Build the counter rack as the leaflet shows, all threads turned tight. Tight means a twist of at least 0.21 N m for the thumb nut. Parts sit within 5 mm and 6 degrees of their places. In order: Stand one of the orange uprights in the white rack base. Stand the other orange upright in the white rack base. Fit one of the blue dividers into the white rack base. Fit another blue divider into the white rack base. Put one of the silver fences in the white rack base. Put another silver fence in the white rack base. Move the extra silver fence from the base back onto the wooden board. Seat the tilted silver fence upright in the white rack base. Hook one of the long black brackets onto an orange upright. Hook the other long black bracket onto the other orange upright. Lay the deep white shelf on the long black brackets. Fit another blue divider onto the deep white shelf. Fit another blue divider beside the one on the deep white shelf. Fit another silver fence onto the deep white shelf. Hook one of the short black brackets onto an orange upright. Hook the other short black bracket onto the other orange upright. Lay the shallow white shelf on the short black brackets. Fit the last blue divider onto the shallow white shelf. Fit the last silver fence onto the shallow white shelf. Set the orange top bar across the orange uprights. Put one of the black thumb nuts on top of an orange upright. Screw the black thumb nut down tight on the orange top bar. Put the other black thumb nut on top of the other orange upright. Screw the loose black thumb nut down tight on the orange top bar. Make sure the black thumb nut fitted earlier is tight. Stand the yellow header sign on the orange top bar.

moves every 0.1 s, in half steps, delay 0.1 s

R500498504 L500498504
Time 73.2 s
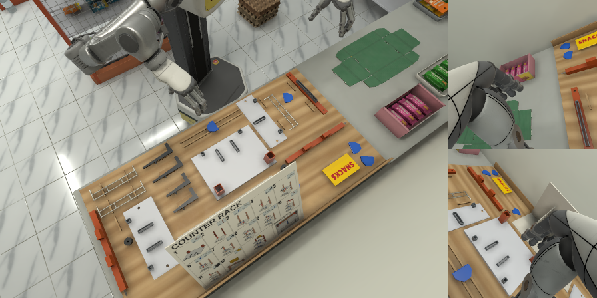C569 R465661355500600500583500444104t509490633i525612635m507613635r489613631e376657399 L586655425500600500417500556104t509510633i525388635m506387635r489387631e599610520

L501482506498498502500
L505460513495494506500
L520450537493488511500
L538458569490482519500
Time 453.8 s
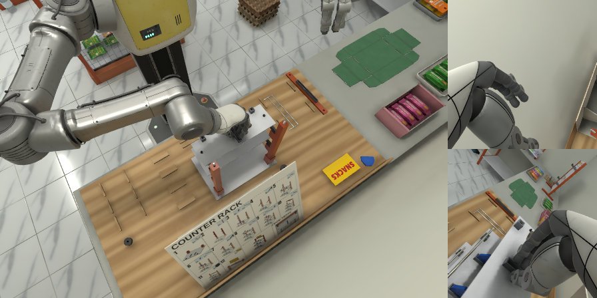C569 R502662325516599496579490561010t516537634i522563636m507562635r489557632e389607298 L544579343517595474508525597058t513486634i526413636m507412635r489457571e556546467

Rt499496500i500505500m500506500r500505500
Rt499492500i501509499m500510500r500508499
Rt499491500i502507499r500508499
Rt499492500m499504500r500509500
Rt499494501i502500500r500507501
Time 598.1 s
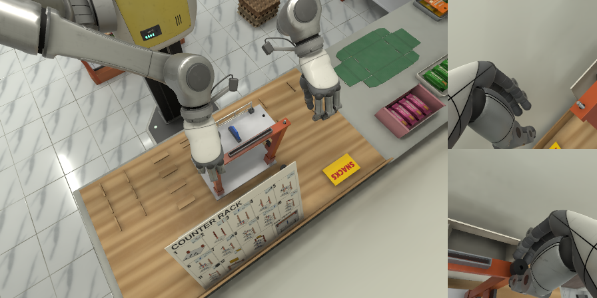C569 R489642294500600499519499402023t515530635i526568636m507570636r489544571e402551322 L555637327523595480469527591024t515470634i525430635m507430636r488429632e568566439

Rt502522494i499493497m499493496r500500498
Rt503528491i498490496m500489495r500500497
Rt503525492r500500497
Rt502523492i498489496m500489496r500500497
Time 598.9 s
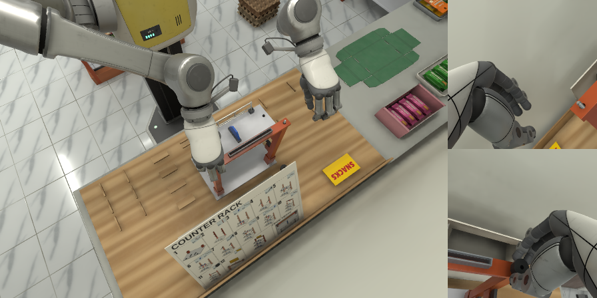C569 R489643294500600499519500402019t516533634i526566635m507569635r489544565e402551322 L555637327523595480469527591024t515470634i525430635m507430636r488429632e568566439

R498498502500502500500t502523492r500501497
R498498502500504500500t502523492
R498498502500510498500t502523492r500501498
R498498502500516498500t502523492
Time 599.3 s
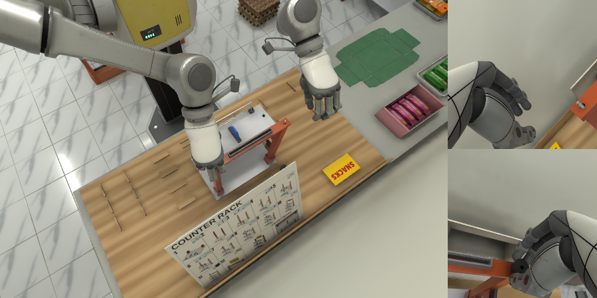C569 R489643294500600500517500401019t516533634i526566635m507569635r489545562e403551322 L555637327523595480469527591024t515470634i525430635m507430636r488429632e568566439

R498498502500530500500t502525491m499488495r499501499
R498498502500544500500t503528490i497488496m499486494r499501499e552494518
R498498502500550500500t503530488i497487495m499484493
R498498502500550502500t503532487i497486495m499483493
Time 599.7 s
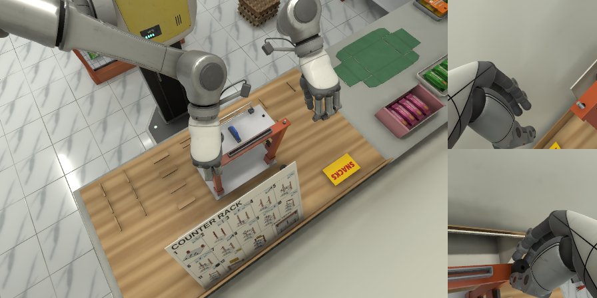C569 R489643294501600500491500400018t516534634i526565635m507570635r489546560e409550325 L555638327523595480469527591024t515470634i525430635m507430636r488429632e568566439

R496498502500552502500t503531487
R496498502500550500500t503531487m499482492
R496498504500540500500t503531487i498487495
R496498502500486500500t503531487
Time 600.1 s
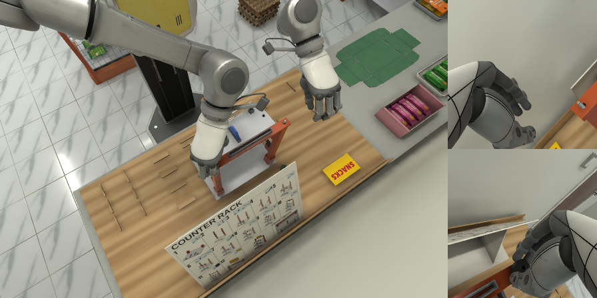C569 R489643293500600500457500410017t516534634i526565635m507570635r488546560e419550328 L555638327523595480469527591024t515470634i525430635m507430636r488429632e568566439

Rt503531487
Rt503530488
R496498502t503530488i497489496
Rt503530488
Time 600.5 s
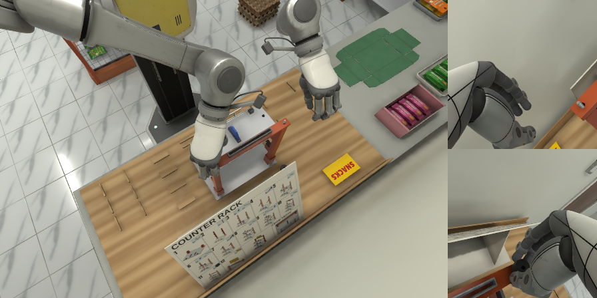C569 R489643293500600500466500406016t516535634i526564634m507570635r488546560e418551327 L554637327523595480469527591024t515470634i525430635m507430636r488429632e568566439

R496498504500504500500t503530488
R494498503500512500500t503530488
R496498502500518500500t502530487
R496498504500518500500t502530487m499481491
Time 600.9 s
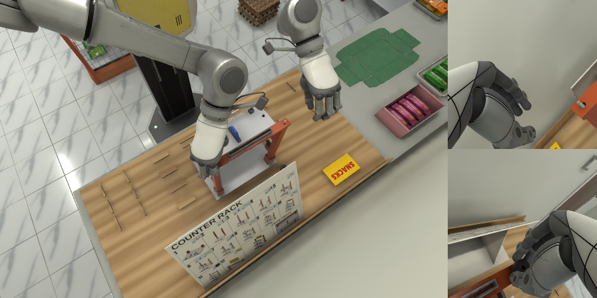C569 R489643293500600500461500408017t516535634i526564635m507571635r488546560e419551327 L555638327523595480469527591024t515470634i525430635m507430636r488429632e568566439

R496498504500518500500t502530487
R494498503500518500500t502530488
R496498502500494500500t502529488
Rt502529488
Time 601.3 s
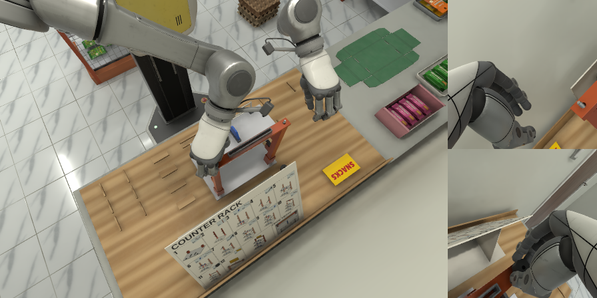C569 R489643293500600499451499413017t516535634i526564635m506571635r488546560e422551328 L555638327523595480469527591024t515470634i525430635m507430636r488429632e568566439

Rt502530488
Rt502529488
Rt502529488
R498498502t502529488
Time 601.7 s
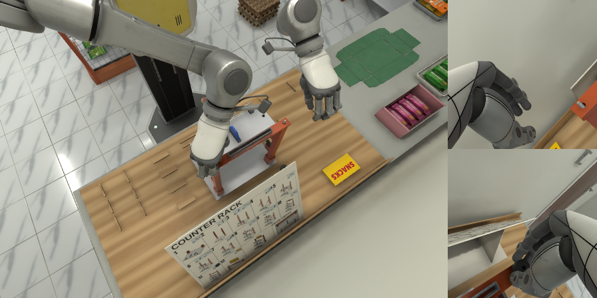C569 R489643293500600499456499410016t516535634i525564635m506571635r488546560e420551328 L555638327523595480469527591024t515470634i525430635m507430636r488429632e568566439

Rt501529488
Rt501529488
Rt501529488m500480491
Rt501529488
Rt501529488
Rt501529488
Rt501529488
Rt500521492i499492497m499486494
Rt500506498i500498499m500496498
Rt500499500i500501500m501500500
Rm500501500
Ri499501500
